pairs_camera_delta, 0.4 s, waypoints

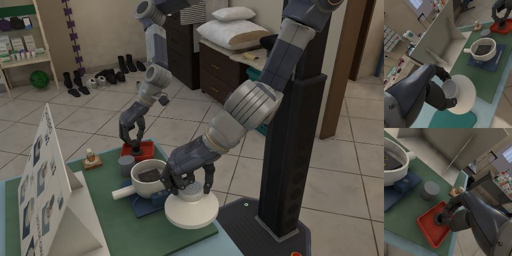R -196 46 1088, 3 86 52, -88 27 -39, 7, tips 14 36 124, 25 57 125, 5 57 126, -10 43 56, -22 41 51. L -4 127 679, 3 86 52, 99 3 -11, 48, tips 14 -13 124, 23 -76 126, 6 -77 126, -10 -43 56, -22 -41 51. Base. Camera 666, -3 -86 -52

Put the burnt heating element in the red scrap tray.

R: position x=+0 y=-1 z=-1 grip=+1 thumb thumb_x=+0 thumb_y=-2 thumb_z=+0 index index_x=+0 index_y=+2 index_z=+0 middle middle_x=+0 middle_y=+2 middle_z=+0 ring ring_x=+0 ring_y=+0 ring_z=+0 little little_x=+1 little_y=-1 little_z=+1 | L: position x=+0 y=+0 z=+0 grip=-15 thumb thumb_x=+2 thumb_y=-27 thumb_z=-5 index index_x=-1 index_y=+12 index_z=-2 middle middle_x=+1 middle_y=+14 middle_z=-4 ring ring_x=+0 ring_y=+1 ring_z=+0 little little_x=+0 little_y=+0 little_z=+0 | base forward=+0 left=+0 turn_left=+0.0
